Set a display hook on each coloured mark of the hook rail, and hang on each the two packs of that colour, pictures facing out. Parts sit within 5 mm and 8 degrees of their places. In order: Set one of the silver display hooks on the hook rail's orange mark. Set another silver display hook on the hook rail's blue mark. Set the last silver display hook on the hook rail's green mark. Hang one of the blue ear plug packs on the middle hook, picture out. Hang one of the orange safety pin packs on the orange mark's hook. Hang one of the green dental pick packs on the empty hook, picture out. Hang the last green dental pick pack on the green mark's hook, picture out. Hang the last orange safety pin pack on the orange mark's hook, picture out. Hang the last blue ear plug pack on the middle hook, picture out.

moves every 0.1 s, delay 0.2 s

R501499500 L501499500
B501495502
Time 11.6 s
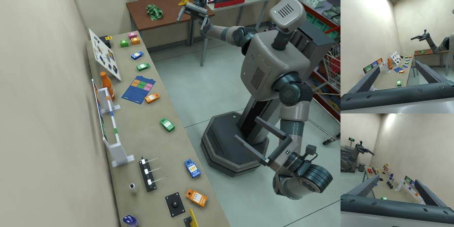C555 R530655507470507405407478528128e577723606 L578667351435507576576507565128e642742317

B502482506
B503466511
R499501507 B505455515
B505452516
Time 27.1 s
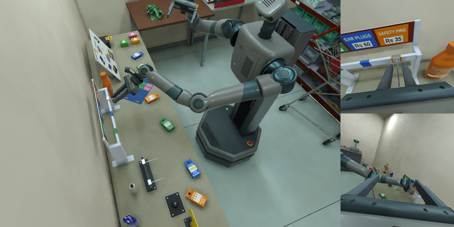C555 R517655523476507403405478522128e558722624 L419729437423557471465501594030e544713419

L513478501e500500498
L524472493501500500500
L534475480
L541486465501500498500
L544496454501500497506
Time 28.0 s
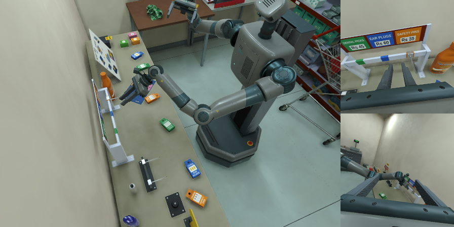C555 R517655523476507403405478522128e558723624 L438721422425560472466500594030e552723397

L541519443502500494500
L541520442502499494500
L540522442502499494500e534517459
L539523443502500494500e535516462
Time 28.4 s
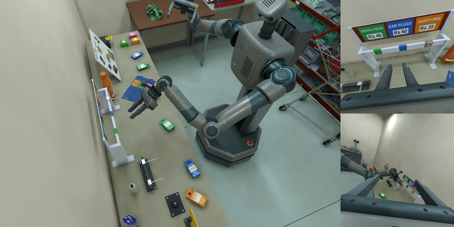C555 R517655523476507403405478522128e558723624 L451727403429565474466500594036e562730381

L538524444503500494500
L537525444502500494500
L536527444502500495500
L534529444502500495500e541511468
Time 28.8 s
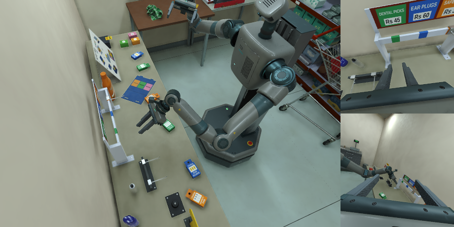C555 R517655523476507403405478522128e558723624 L464735383433570476466500594036e575735368

L530533447e540512473
L525534451501500497500e538513479
L517532463e530511486
L509526475
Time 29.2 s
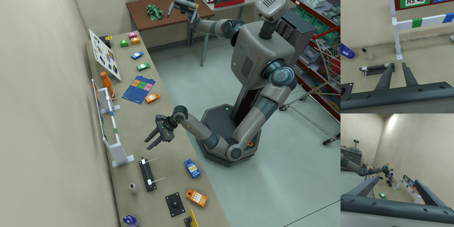C555 R517655523476507403405478522128e558723624 L475746365437574477466500594036e589739358

L504516487
L502508494
hold
hold
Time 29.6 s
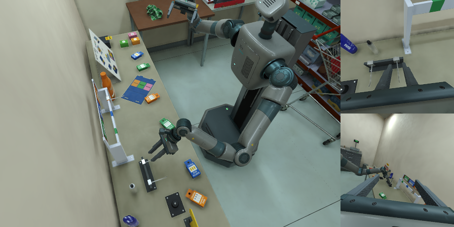C555 R517655523475507403405478522128e558723624 L478754357438575478466500594036e595741355

hold
hold
hold
L500499500
L500499501
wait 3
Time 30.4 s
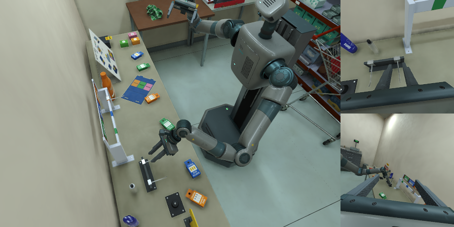C555 R517655523476507403405478522128e558723624 L478755357438575477466500594036e594741356

L498509498
L494519497
L491528496
L491528497
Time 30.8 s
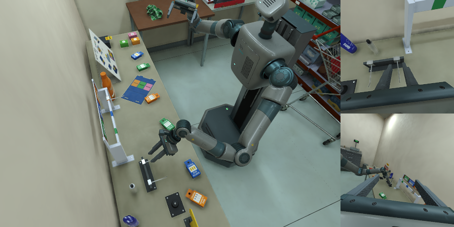C555 R517655523475507403405478522128e558723624 L477757356438575477466500594036e595742356

L493523497
L495516498
L498509498
hold
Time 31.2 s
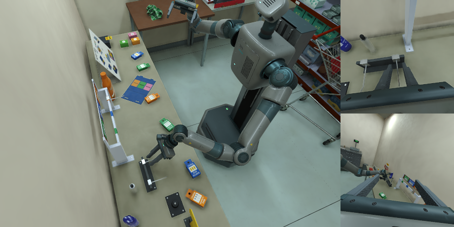C555 R517655523475507403405478522128e558723624 L474766355438575477466500594036e595744358

hold
L501499499501500501464
hold
hold
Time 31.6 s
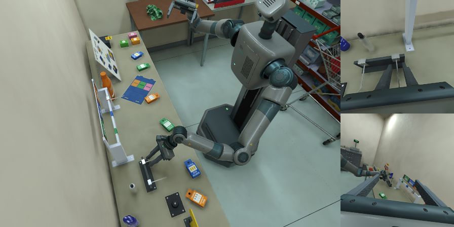C555 R517655523475507403405478522128e558723624 L473767355438575477466500594025e595744358

L501499500500500500500
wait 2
L501488500
L501476500e492493499
L499464502
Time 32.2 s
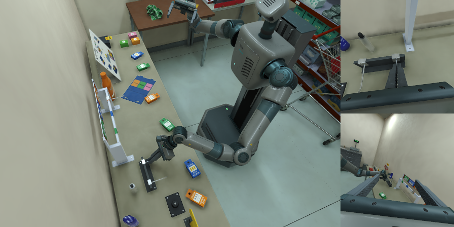C555 R517655523476507403405478522128e558723624 L473767355438575478466500594003e595744358

L497458506
L490455516
L484452526
L477453536e457478519
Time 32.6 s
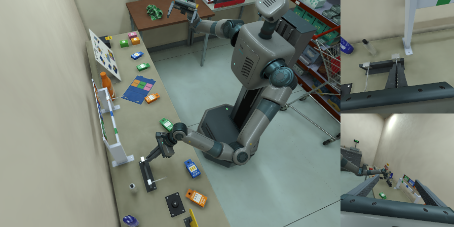C555 R517655523476507403405478522128e558723624 L473756356438575478466499594003e590739357

L474455540e454477525
L471458543e454476529
L470461545e455474531
L469463546e456473533
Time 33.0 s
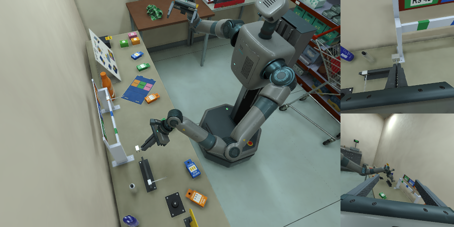C555 R517655523475507403405478522128e558723624 L465740368438575478466500594003e576731364

L469465546e458472535
L468467547500500500500
L466469547
L464472548
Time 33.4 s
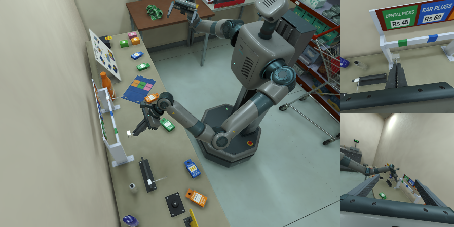C555 R517655523475507403405478522128e558723624 L454729384438575478466500594003e561722376

L463475548
L462480545
L462487540
L468497528
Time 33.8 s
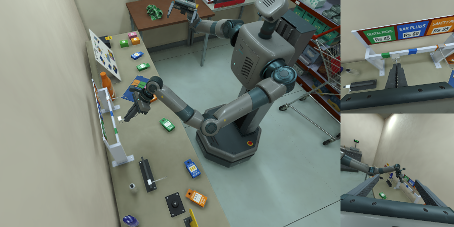C555 R517655523475507403405478522128e558723624 L441720400439576478466500594003e549710390

L476505517
L487506506
L495504501
hold
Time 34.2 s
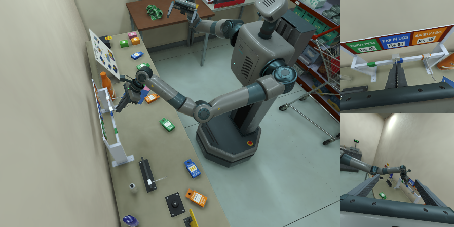C555 R517655523475507403405478522128e558723624 L430719410439576477466500594003e545704399

hold
hold
L502502500
L502505500
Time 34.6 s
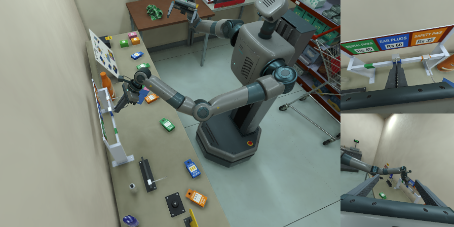C555 R517655523475507403405478522128e558723624 L429720410438575478466500594003e545704399

L502508500
L501509499
L501511499
L501512499
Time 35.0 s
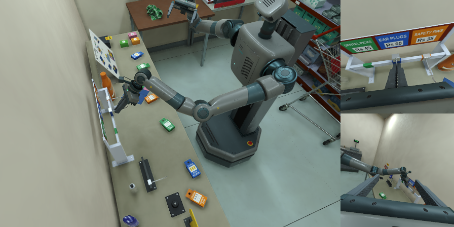C555 R517655523476507403405478522128e558723624 L429723410438575478466500594003e545706399

L502513500
L502513500
L502512500
L501508500500500500500
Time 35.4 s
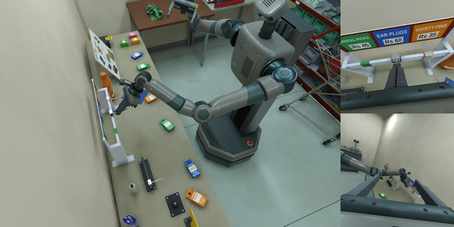C555 R517655523476507403405478522128e558723624 L429727410438575478466500594003e546708399

L501504500
hold
hold
hold
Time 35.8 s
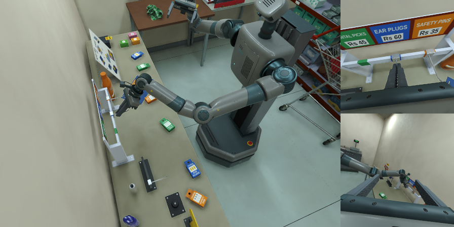C555 R517655523476507403405478522128e558723624 L429730410438575478466500594003e546710399

L502499499500500500527
hold
hold
hold
hold
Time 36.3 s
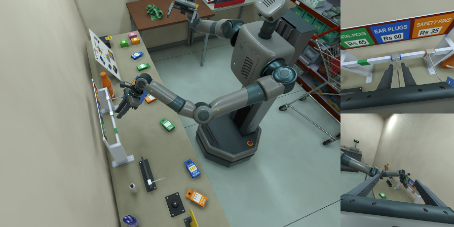C555 R517655523476507403405478522128e558723624 L429730410438575477466500594030e546710399

hold
L505488501e498498504
L510478500
L521471492
L531474479
L539484464
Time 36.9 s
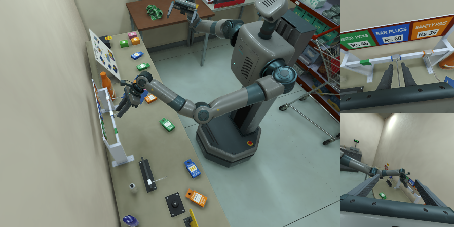C555 R517655523476507403405478522128e558723624 L432724410438575478466500594030e546709398

L543496452500500500506
L545505446
L545511444e533526454
L544514443e536526457
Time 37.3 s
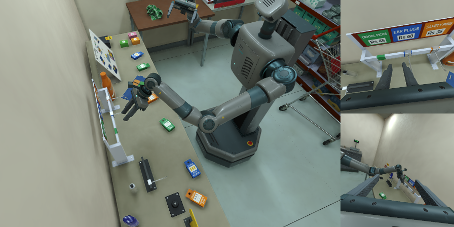C555 R517655523476507403405478522128e558723624 L445721396438575477466500594036e554715384

L543517443
L542518443
L541520443
L540521443
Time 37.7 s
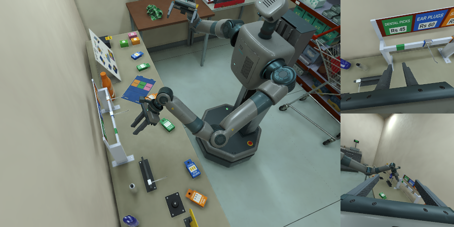C555 R517655523476507403405478522128e558723624 L459727377438575478466500594036e567724368

L539522444e545518467
L538524444e546518470
L537526444
L536528444
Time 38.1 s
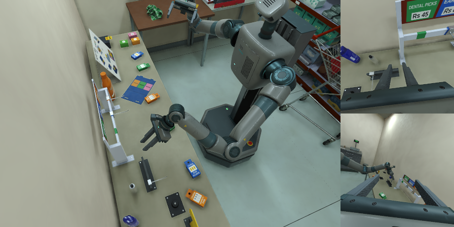C555 R517655523476507403405478522128e558723624 L472734358438575478466500594036e583730356

L534529445
L531532448e545511480
L527533452e540511486
L518532463
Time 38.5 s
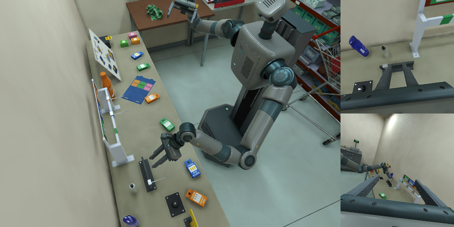C555 R517655523476507403405478522128e558723624 L483744340438575478466500594036e599734347

L510527475
L504517487
hold
hold
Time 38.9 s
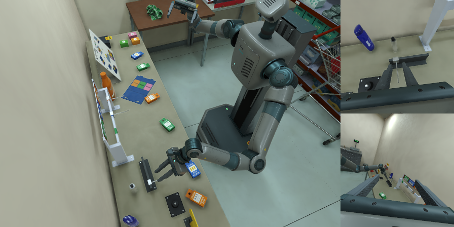C555 R517655523475507403405478522128e558723624 L488754329438575478466500594036e608737345

L501500500
hold
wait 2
L497509499500500501500
L493519498
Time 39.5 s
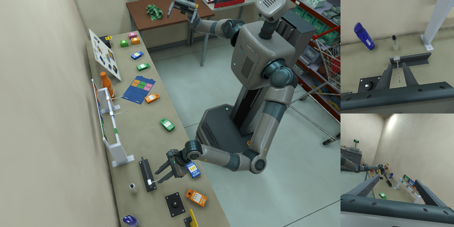C555 R517655523476507403405478522128e558723624 L488755329438575477466500594036e608737345

L491527497
L491527497
L493522497
L495516498e498502502
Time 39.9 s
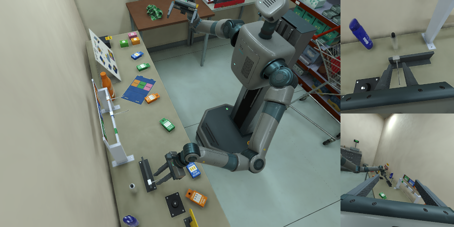C555 R517655523475507403405478522128e558723624 L485762328438575478466500594036e607740347

L498509498e498499500
hold
hold
L501499500500500500464
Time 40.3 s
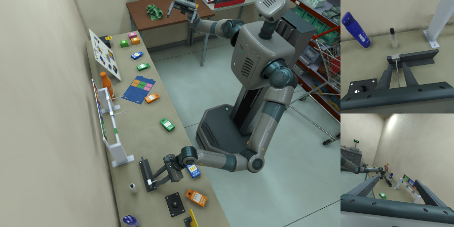C555 R517655523475507403405478522128e558723624 L483767328438575477466500594036e607740347

hold
hold
hold
hold
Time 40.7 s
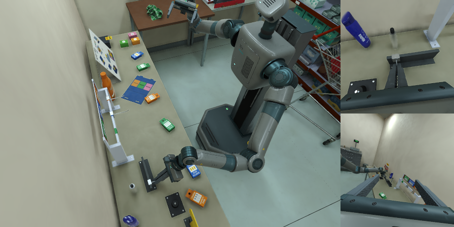C555 R517655523476507403405478522128e558723624 L483767328438575477466500594003e607740347

hold
L501488500
L501477500
L499465502
L497458506
L490454516
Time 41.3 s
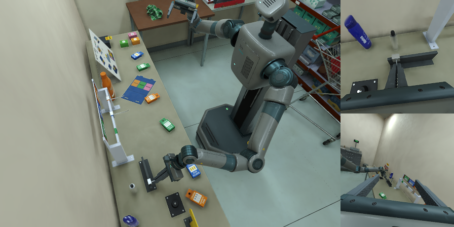C555 R517655523476507403405478522128e558723624 L483761328438575477466500594003e606737346

L483452526e468485507
L477453536
L474455541
L472458544
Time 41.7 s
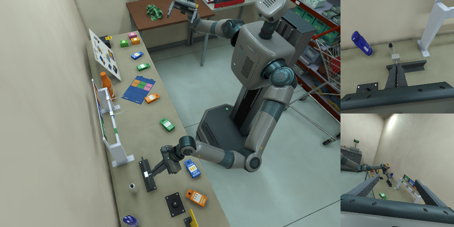C555 R517655523475507403405478522128e558723624 L478746335438575478466500594003e597732347

L470461545
L469463546
L468466547500500500500e453480529
L467467547e453479532
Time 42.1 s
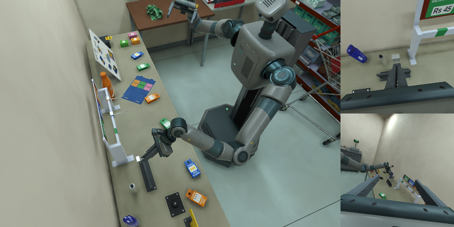C555 R517655523475507403405478522128e558723624 L468733350438575477466500594003e582725353

L466469548e455477534
L464471548e457475536
L463475548e459475538
L462481545
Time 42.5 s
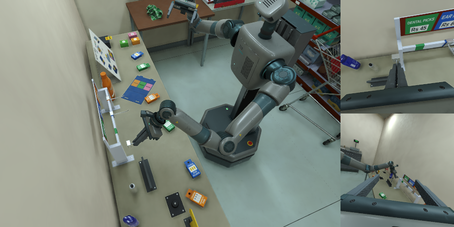C555 R517655523475507403405478522128e558723624 L456722367438575477466500594003e567718364

L462488540
L468497528
L476505517
L487506507
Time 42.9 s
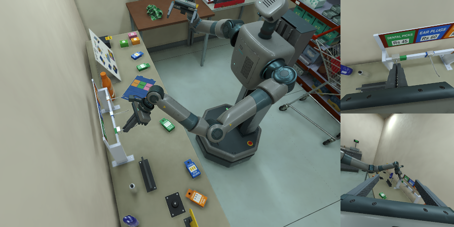C555 R517655523475507403405478522128e558723624 L443718381438575477466500594003e556710376

hold
L500500499
hold
hold
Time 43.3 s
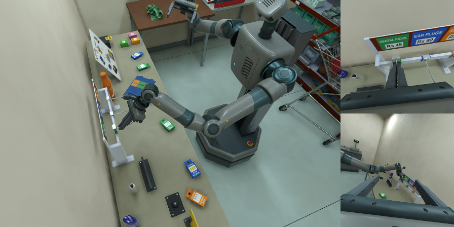C555 R517655523476507403405478522128e558723624 L440720382438575477466500594003e554709379

hold
L501502499500500499500
L501505499
L501507499
L501509500501500500500
L501511500
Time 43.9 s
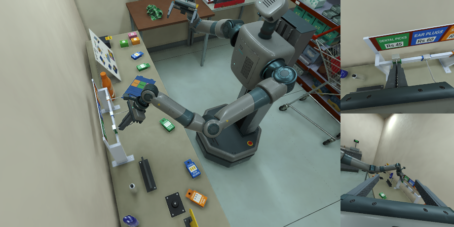C555 R517655523475507403405478522128e558723624 L439721382439576477466500594003e554710379

L501513500
L501515499
L501515499
L501511499
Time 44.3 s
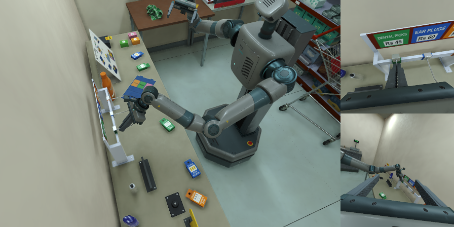C555 R517655523476507403405478522128e558723624 L439725383439576478466500594003e555712379

L501508499
hold
hold
hold
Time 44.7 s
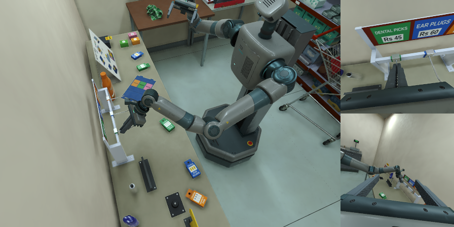C555 R517655523476507403405478522128e558723624 L439729382439576478466500594003e556714379

L501500499500500500527
hold
hold
hold
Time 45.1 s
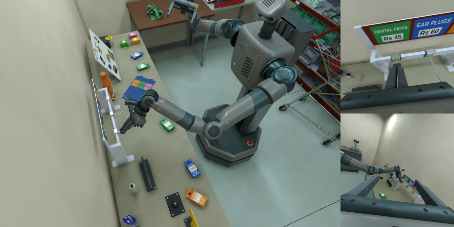C555 R517655523475507403405478522128e558723624 L439730382439576478466500594030e556714379

hold
hold
L505488501
L511477502
L525466500501498499500
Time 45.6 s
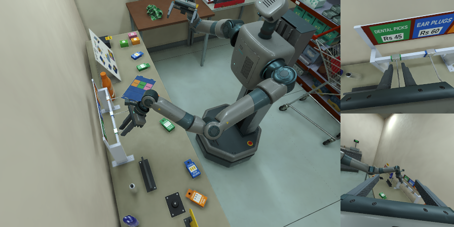C555 R517655523475507403405478522128e558723624 L440729382439576478466500594030e556714379

L539466497503494498540e505497489
L555475490506486496540e508504488
L566489484509478494531e510510490
L567501480510472492500
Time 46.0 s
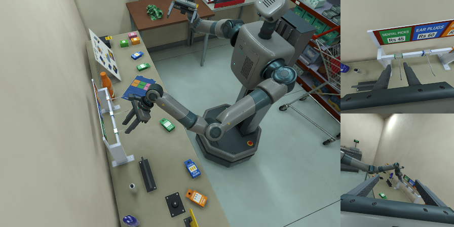C555 R517655523476507403405478522128e558723624 L450719382441577476460498592070e557713375

L561508481510470492500e508508493
L553511483509471493500e511490476
L547512484507472494500e517472459
L547514482506471494500e521456449
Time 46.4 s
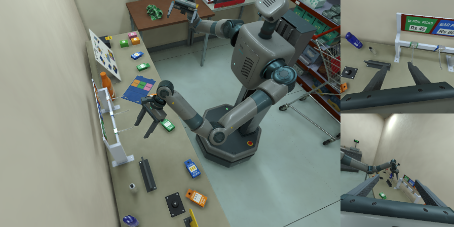C555 R517655523476507403405478522128e558723624 L471720376456585469433492574076e561716371

L550517481506469494500e524452450
L555521479506466494500e524450455
L557524478505463494500e523455463
L560527477503461494500e522460469
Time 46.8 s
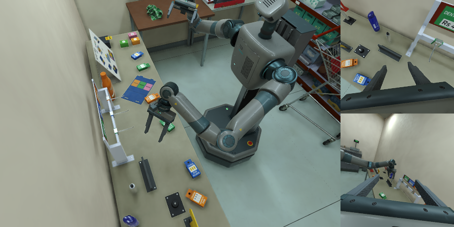C555 R517655523476507403405478522128e558723624 L486726370473589462411493546076e569701354

L560530476501460494500e519466476
L560532476498459495500e518473480
L559534476496459495500e516479484
L559537475494461496500e514486487
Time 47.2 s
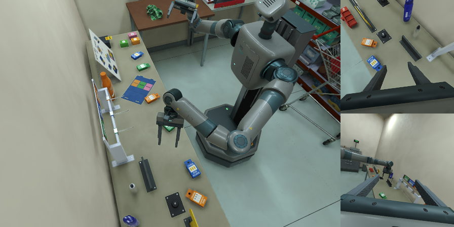C555 R517655523476507403405478522128e558723624 L506736363497590456400498502076e576689344

L558540475493464497500e515487487
L553544475494471498500e516488487
L546545477495480498500e517486487
L534541482498489499500e512488491
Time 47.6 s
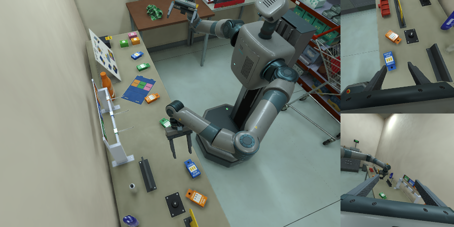C555 R517655523476507403405478522128e558723624 L525749354520586453408500461076e582684339

L522533487499495499500e505490496
L511520493e501494499
hold
hold
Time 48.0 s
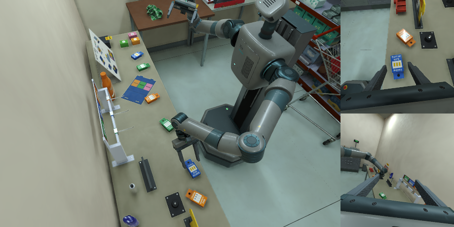C555 R517655523475507403405478522128e558723624 L534761349526584453412500452076e585681337

hold
hold
L502506498
L503514496501500501500
L504520495
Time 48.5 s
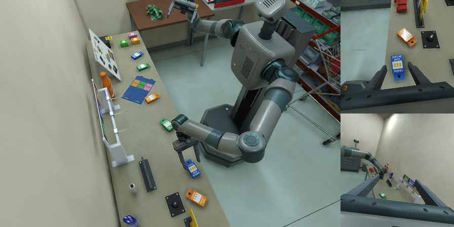C555 R517655523476507403405478522128e558723624 L534762349526585453412500452076e585681337

L504520494
L503517496
L502512497
L501506498
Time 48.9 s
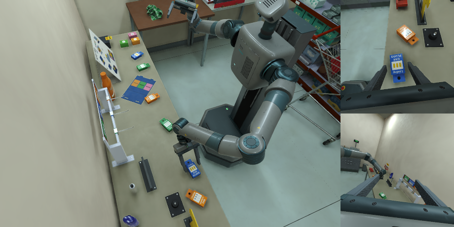C555 R517655523476507403405478522128e558723624 L535769347525585454412500452076e587684336

hold
hold
L501500500500500500472
hold
L501499500
